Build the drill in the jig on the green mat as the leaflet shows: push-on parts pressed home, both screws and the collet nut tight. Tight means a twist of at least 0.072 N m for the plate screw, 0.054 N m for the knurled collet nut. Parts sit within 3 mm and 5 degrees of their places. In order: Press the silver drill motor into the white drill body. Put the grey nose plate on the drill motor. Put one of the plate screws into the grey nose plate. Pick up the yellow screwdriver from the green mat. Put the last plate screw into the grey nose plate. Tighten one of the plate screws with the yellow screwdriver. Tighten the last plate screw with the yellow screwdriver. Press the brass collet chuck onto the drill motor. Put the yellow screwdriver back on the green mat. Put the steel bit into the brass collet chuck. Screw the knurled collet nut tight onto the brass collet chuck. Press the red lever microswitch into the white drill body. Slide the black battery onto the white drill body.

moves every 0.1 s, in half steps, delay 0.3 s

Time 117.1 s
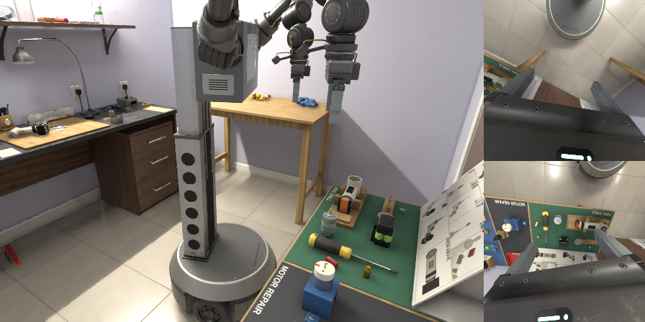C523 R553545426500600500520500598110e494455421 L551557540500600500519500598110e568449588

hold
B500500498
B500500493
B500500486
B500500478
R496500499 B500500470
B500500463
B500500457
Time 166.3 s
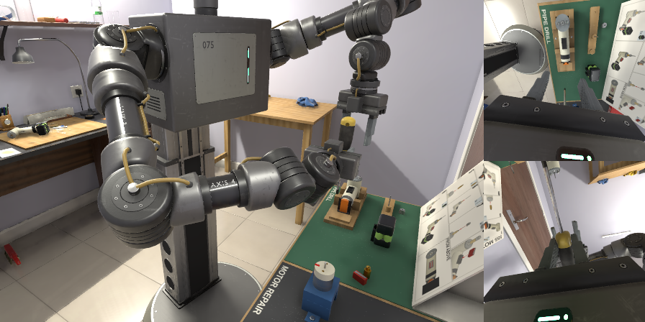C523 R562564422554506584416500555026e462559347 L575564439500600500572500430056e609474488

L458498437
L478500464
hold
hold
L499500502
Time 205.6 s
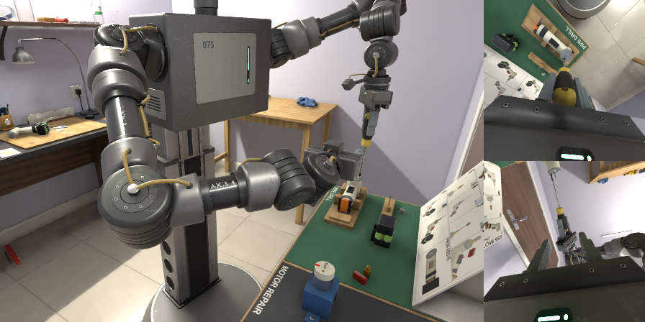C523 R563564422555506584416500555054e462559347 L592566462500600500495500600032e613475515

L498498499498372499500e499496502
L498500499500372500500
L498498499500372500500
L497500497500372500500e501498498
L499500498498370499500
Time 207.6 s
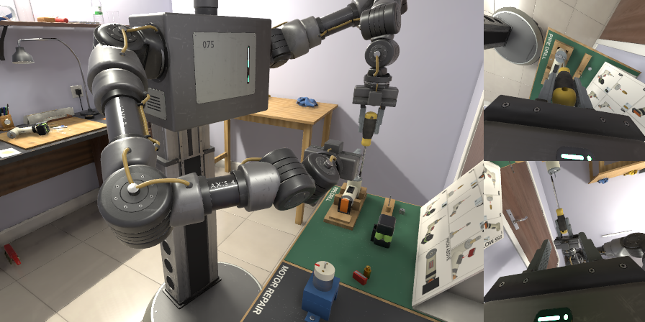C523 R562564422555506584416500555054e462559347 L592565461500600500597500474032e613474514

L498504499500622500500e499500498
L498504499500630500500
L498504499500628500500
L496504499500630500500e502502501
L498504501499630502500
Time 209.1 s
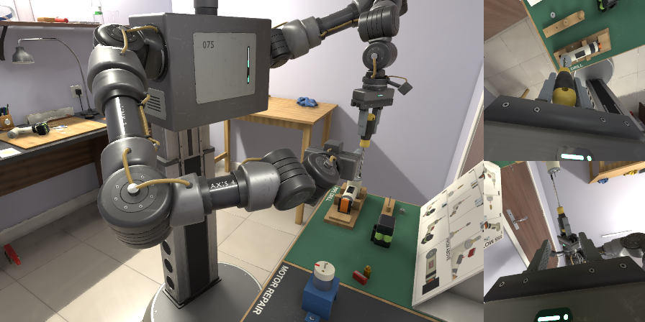C523 R562564422555506584416500555054e462559347 L592566461501600500405501470032e613475513

L501504502502630501500e500500500
L501504502502630501500
L502504501502630501500
L502504501502628501500
L502504501502620501500e499498498
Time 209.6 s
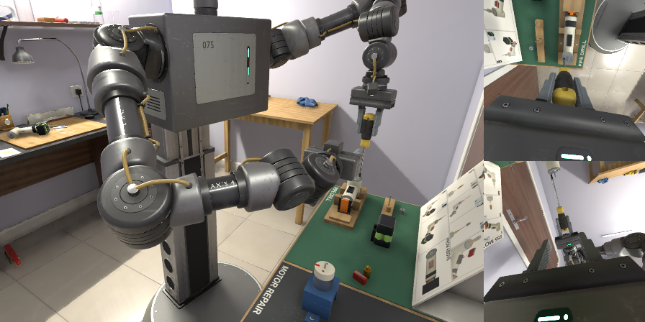C523 R562564422555506584416500555054e462559347 L592567462501600499430501571032e613475515

L502504501502582501500
hold
hold
hold
L499498502500458500500
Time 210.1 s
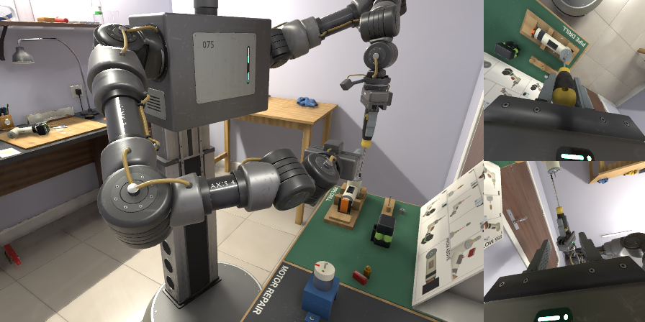C523 R562564422555506584416500555054e462559347 L592567462500600499521501598032e613475515

L499492502500412500500
L498490501502382501500
L498492501500374500500e498494499
L496498501500370500500e498494499
L496500499500372500500
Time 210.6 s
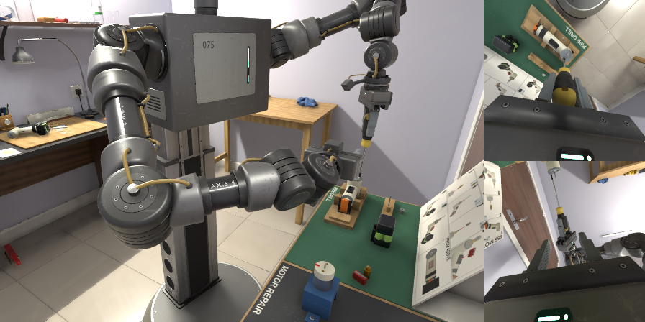C523 R563564422555506584416500555054e462559347 L592566462500600499497501600032e613475515

L498500499500370500500
L498498499498372499500e498496499
L498498499498370499500
L499498498500372500500
L499500498499370502500e499500498
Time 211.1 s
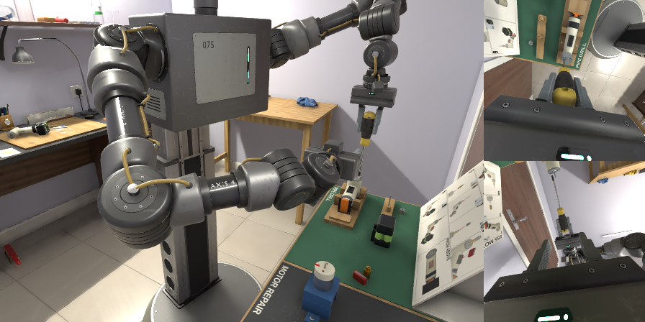C523 R562564422555506584416500555054e462559347 L592565462500600500410500543032e613474514

L499500498500372500500
L501500498500372500500
L501498498500372500500e499498498
L501500498500370500500
L501498498500370500500
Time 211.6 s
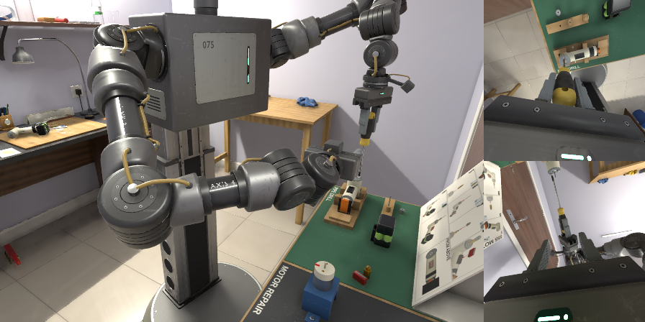C523 R562564422555506584416500555054e462559347 L591565461500600500422500437032e612474514

L501500498500370500500e500498500
L502500499500372500500
L502500501500370500500
L502498501500370500500e501502502
L501498502500370500500
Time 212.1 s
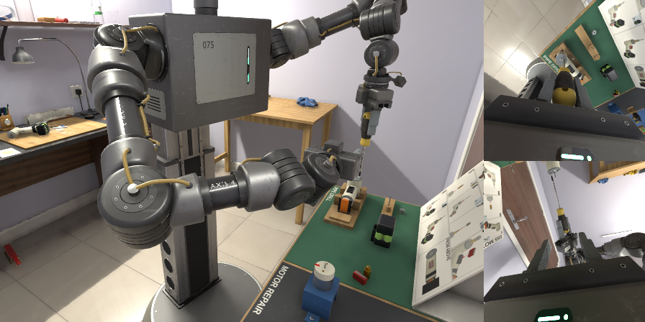C523 R562564422555506584416500555054e462559347 L592565461500600500522500402032e612474514

L502500501500382500500e499496502
L500508500500422500500
L500514500500474500500
L498512499500542500500
L498506499500594500500
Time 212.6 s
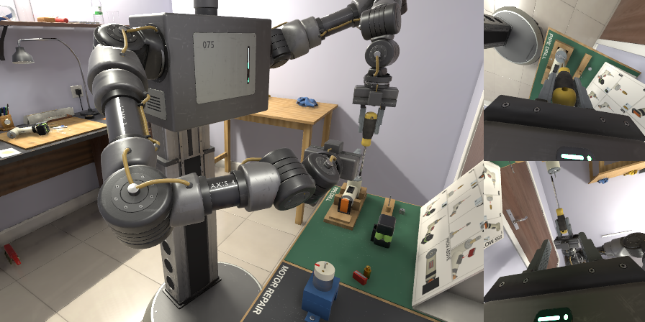C523 R562564422555506584416500555054e462559347 L592565461500600500594500465032e613474514

L498506499500622500500e501502498
L498506499500630500500
L498506499500628500500
L498506499499630502500e501502502
L498506501499630502500
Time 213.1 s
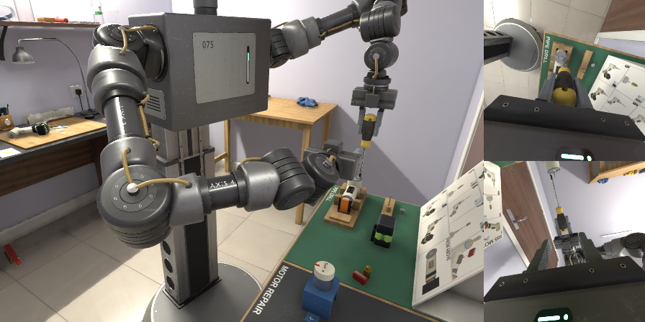C523 R562564422555506584416500555054e462559347 L592567461501600500581500441032e613475513

L498506501499632502500
L498506501499632502500e501504502
L498506501499630502500
L497506503499630502500
L497506503499630502500e501504504
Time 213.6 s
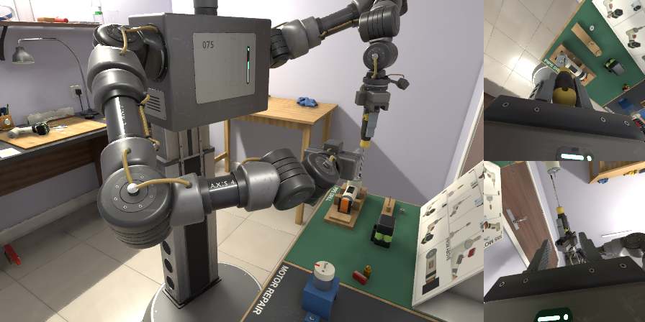C523 R562564422555506584416500555054e462559347 L592567461501600500484501401032e613475513

L499506502501630502500
L499506502501630502500
L499506502501630502500e503506505
L501506502501630502500
L501506502501630502500
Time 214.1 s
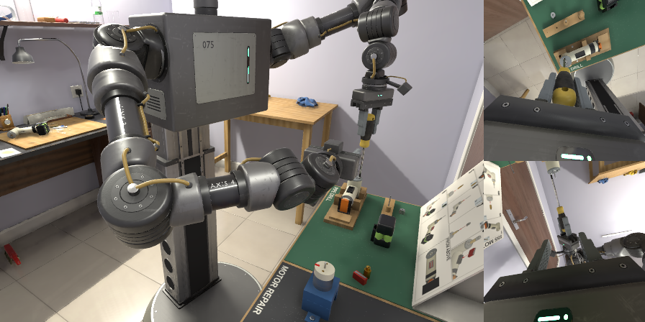C523 R562564422555506584416500555054e462559347 L591567461501600500405501470032e613474513

L501506502501630502500e503504505
L501506502501630502500
L501506502502630501500
L502506501502630501500e501502498
L502504501502616501500
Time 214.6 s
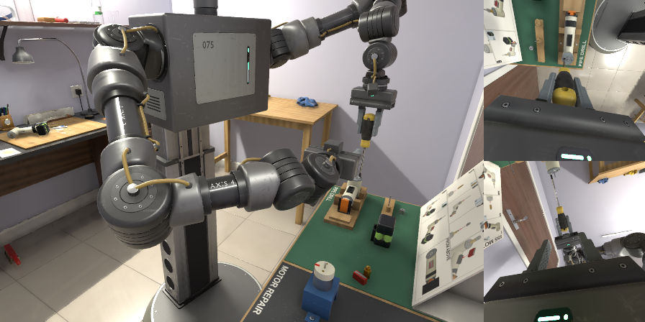C523 R562564422555506584416500555054e462559347 L592567462501600500430501572032e613475514

L500498500501536502500
L499492502502448501500
L499490502500394500500e497490503
L498492501500378500500e499494504
L496496501500372500500e499494502
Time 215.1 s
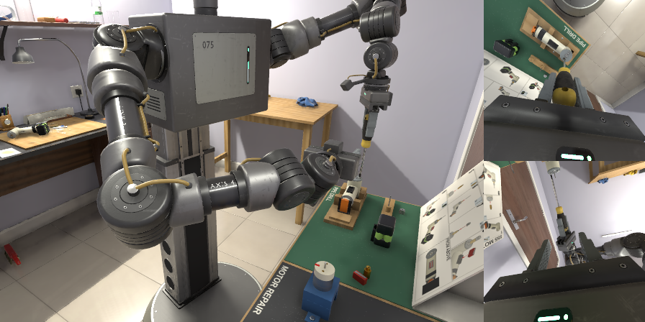C523 R562564422555506584416500555054e462559347 L592567461500600500510500599032e613475515

L496500499500372500500
L498500499498372499500
L498500499498370499500e499498502
L498500499500372500500
L496498499500370500500
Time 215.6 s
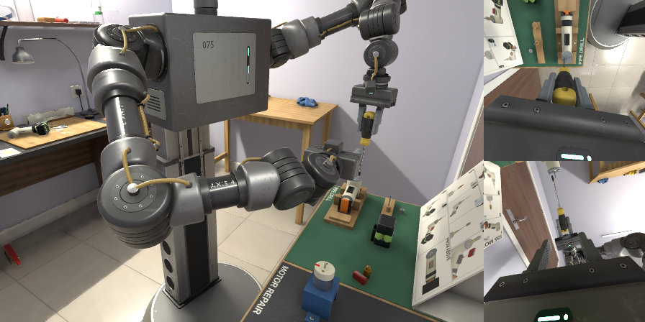C523 R562564422555506584416500555054e462559347 L592565462500600500421500562032e613474514

L497498497500370500500e501498498
L501500498500372500500
L501500496500372500500e499496496
L501500498500372500500
L501498498500370500500e498496499
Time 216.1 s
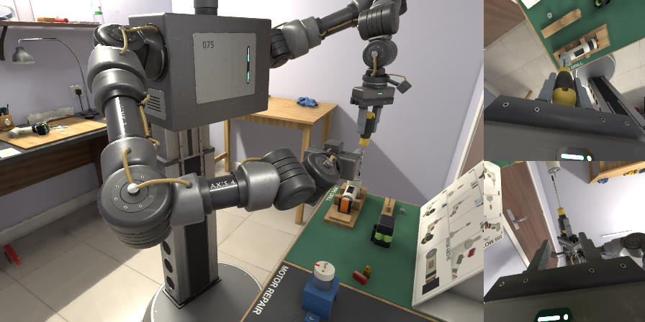C523 R562564422555506584416500555054e462559347 L591565461500600500410500456032e613474514

L501500498500370500500
L501500498500372500500
L502500499498372499500e499498502
L502498501498370499500
L502498501500370500500
